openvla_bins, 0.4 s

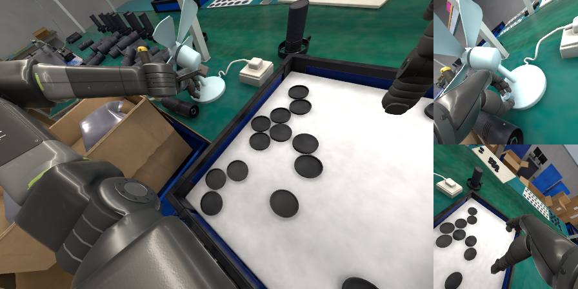R 160 -75 107, 28 50 82, 64 -73 22, 96, tips 15 -12 123, 21 106 124, 4 106 125, -13 107 122, -28 104 102. L -79 -199 555, 27 27 92, 11 94 -31, 16, tips 19 -31 124, 24 -63 125, 5 -62 125, -10 -43 56, -22 -42 51. Camera 373, -29 -49 -82

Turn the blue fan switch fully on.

128 128 128 128 128 128 255 128 128 128 128 128 128 128 128 128 128 128 128 128 128 128 135 127 86 128 128 128 69 127 132 128 128 124 128 128 123 128 128 129 130 128 128 130
